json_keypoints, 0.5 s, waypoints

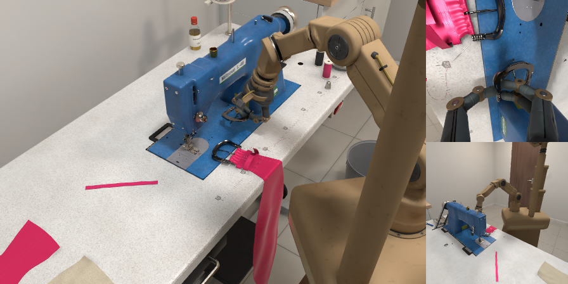R 438 216 806, 20 20 -96, 68 68 28, 5, tips 0 -7 107, 10 12 109, -10 12 109. Camera -431 420 1506, 75 -10 -66, -14 -99 -2
{"arm": {"points": [414.2, 192.3, 921.5, 429.7, 207.4, 802.9, 446.4, 224.0, 809.7], "thumb": [0.0, -7.1, 107.3], "index": [9.7, 11.9, 109.5], "middle": [-9.7, 11.6, 109.0]}}

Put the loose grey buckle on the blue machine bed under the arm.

{"arm": {"points": [427.7, 205.6, 895.0, 441.8, 219.6, 776.3, 455.5, 233.4, 781.2], "thumb": [0.0, 2.2, 102.8], "index": [9.7, -2.6, 97.9], "middle": [-9.7, -0.4, 101.5]}}
